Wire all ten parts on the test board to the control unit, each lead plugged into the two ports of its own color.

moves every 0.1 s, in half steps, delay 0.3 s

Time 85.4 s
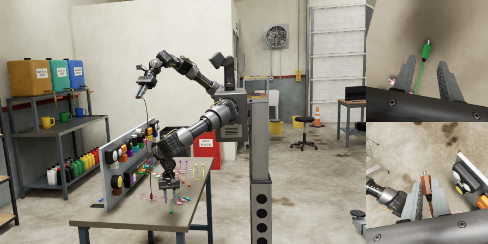C510 R436543683458572445420500561015e497502776 L473681657500600500400500493033e481589602

R502536508
hold
hold
hold
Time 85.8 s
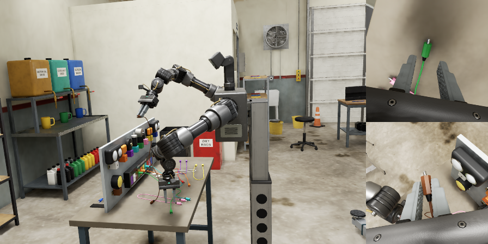C510 R436567686456571445422500563015e488514783 L473681657500600500400500493033e481589602

hold
R499548532503510495500
R503596564505520490500
R504628585505530488500
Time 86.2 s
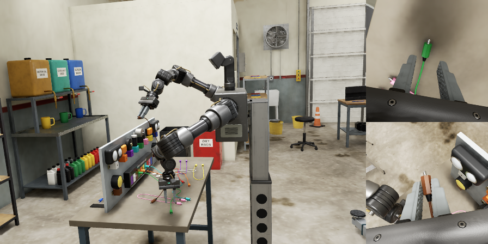C510 R436569686456571445422500563015e488515783 L473681657500600500400500493033e481589602

R502628587506534486500e479546532
R502626585506538486500e481544519
R503626583508542487500
R505624582507544489500
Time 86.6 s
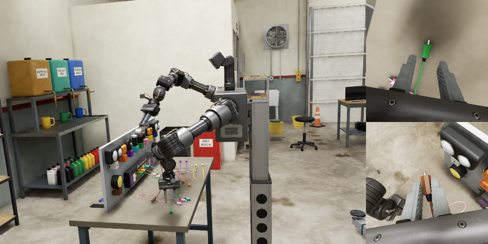C510 R437581694454574451428502570015e485521788 L473681657500600500400500493033e481589602

R505624582508546491500
R502624587506548494500
R502624587505550496500
R504624587506548498500e485570486
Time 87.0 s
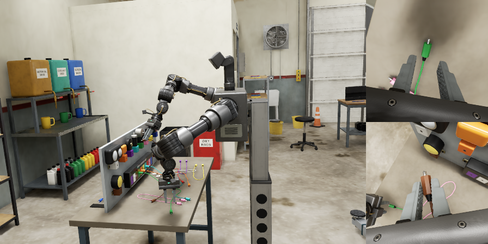C510 R437609713449580469453505588015e481531791 L473681657500600500400500493033e481589602

R506624584504546501500
R503622583503542503500
R501622584504540505500
R490620583504534505500
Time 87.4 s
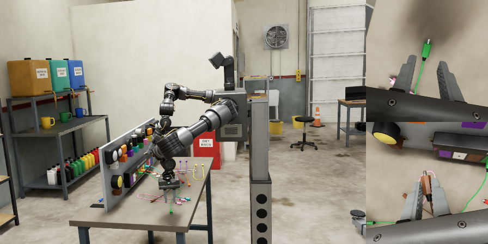C510 R438631728446583487480503598015e477545790 L473681657500600500400500493033e481589602

R478618576502528506500e505594509
R452600559501518504500
R431576541501510502500e509570520
R428542525e508550518
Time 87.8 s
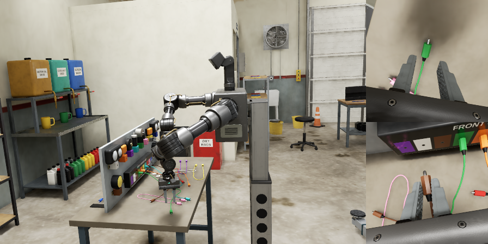C510 R438658746442582507511500599015e475563790 L473681657500600500400500493033e481589602

R442522514e504526513
R464504507499498503500e501504502
hold
hold
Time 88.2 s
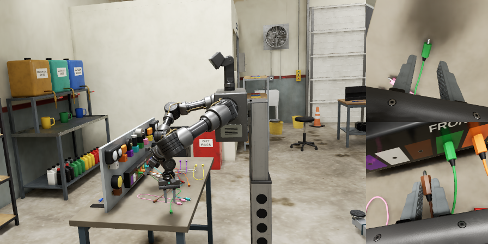C510 R426675756442581513521499598015e477577794 L473681657500600500400500493033e481589602

hold
hold
hold
R494500500
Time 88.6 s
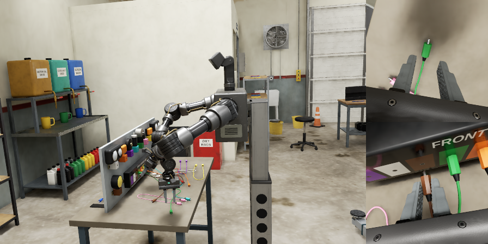C510 R422675757441580512520500598015e477578794 L473681657500600500400500493033e481590602

R485502500501500502500
R482502502
R482500504
R482498504
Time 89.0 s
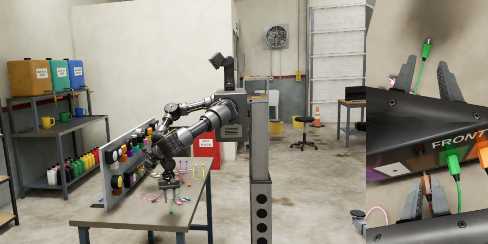C510 R422675757441580512520500598015e477578794 L473681657500600500400500493033e481590602

R480500504
R475500506
R471500507
R469500508
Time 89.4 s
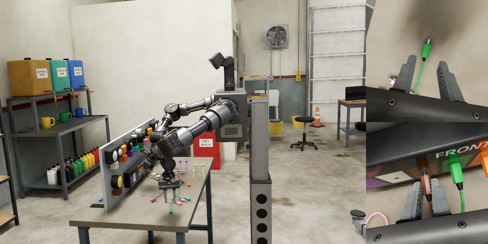C510 R418676757441580512520500598015e477579793 L473681657500600500400500493033e481590602

R473500507
hold
R477500505
R488500502
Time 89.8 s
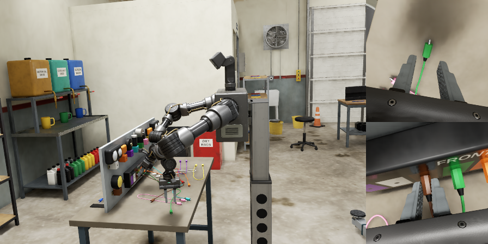C510 R417676758442581512520500598015e477579792 L473681657500600500400500493033e481590602

R500500500
R504500499
hold
hold
